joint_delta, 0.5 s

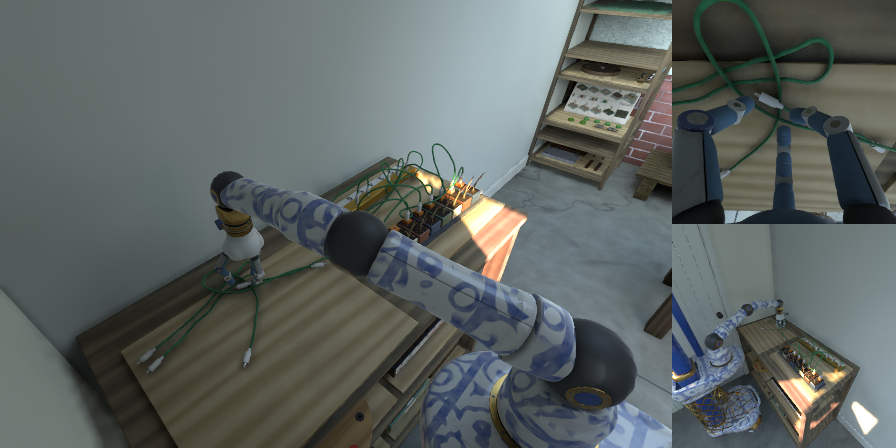R joints -23 68 -36 41 34 77 120, 691 129 893, 1 1 -100, -50 -87 -1, 36, tips 0 -46 147, 14 8 147, -13 7 147. Torso joints 521. Base. Camera 106 406 1537, 56 -55 -63, -72 -69 -3

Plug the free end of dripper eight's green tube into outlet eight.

R514525510479495495460499t500500500i500500500m500501500 B500500500
